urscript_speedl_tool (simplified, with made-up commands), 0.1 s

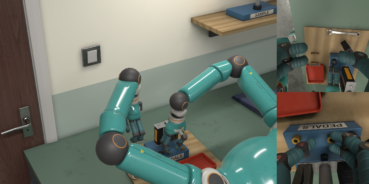R 127 1014 1340, -7 99 8, -90 -2 -44, 22, tips 0 -20 145, 12 20 147, -12 18 147. L -37 851 1197, 0 100 0, -44 0 90, 45, tips 0 32 129, 12 -30 131, -12 -30 131. Base. Camera 1962, -1 49 87, 100 1 0

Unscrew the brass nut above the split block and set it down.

right: speedl(in_tool([-0.002, -0.002, -0.026, 0.00, 0.00, 0.00]), a=5)
right: rq_move(200)
right: set_thumb([0.000, 0.000, 0.000])
right: set_index([0.000, 0.000, 0.000])
right: set_middle([0.000, 0.000, 0.000])
left: speedl(in_tool([0.000, 0.000, 0.000, 0.00, 0.00, 0.00]), a=5)
left: rq_move(164)
left: set_thumb([0.000, 0.000, 0.000])
left: set_index([0.000, 0.000, 0.000])
left: set_middle([0.000, 0.000, 0.000])
set_base([0.000, 0.000, 0.00])
